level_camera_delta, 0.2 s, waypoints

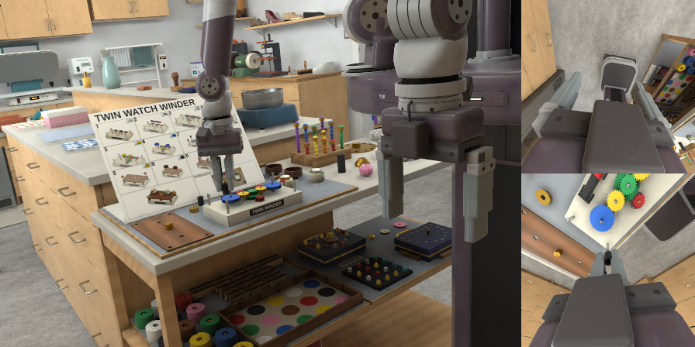R -111 295 1015, 0 100 0, 100 0 -6, 15. L 171 206 498, 0 100 0, -60 0 80, 94. Base. Camera 401, -3 26 96, 99 10 0

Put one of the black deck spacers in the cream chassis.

R499504501500500500486 L500500500500500500500 B500500500
